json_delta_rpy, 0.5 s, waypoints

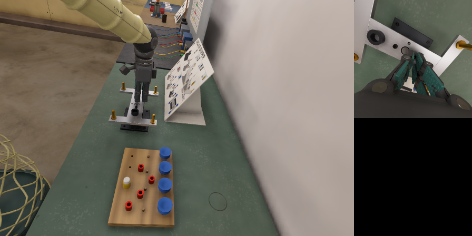R 777 67 956, -1 0 -100, -11 99 0, 8. Camera 762 -584 1390, 21 75 -62, 98 -13 17

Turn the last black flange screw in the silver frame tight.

{"arm": {"position": {"x": -4.9, "y": -12.2, "z": 0.7}, "rotation": {"roll": -0.5, "pitch": -0.4, "yaw": -60.8}, "grip": 0.00}}
